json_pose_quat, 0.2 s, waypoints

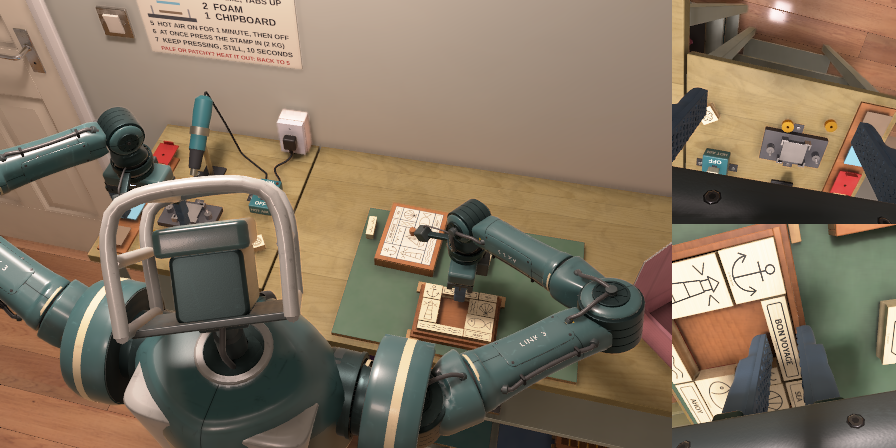R 436 -254 51, 0 0 -100, 100 2 0, 21. L 343 309 238, 0 0 -100, 0 100 0, 110. Base. Camera -354 -290 1183, 61 22 -77, 27 -96 -6
{"right": {"position": [0.436, -0.254, 0.051], "rotation": [0.002, 0.701, 0.713, -0.001], "gripper": 0.021}, "left": {"position": [0.343, 0.309, 0.238], "rotation": [0.000, 0.000, 1.000, 0.000], "gripper": 0.110}, "base": [0.000, 0.000, 0.000]}

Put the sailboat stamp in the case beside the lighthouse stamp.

{"right": {"position": [0.442, -0.255, 0.073], "rotation": [0.000, 0.704, 0.710, 0.003]}}
